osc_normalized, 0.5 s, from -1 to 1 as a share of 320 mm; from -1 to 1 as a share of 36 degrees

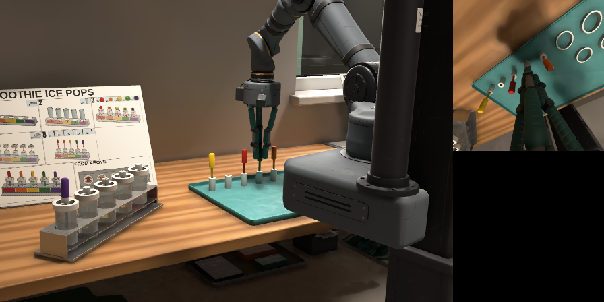R 571 -189 89, -1 1 -100, -4 -100 -1, 13. Base. Camera -497 865 445, 73 -64 -23, -65 -76 2

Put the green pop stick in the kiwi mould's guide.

[0.002, 0.004, 0.141, 0.000, 0.000, 0.000, 0.88, 0.000, 0.000, 0.000]
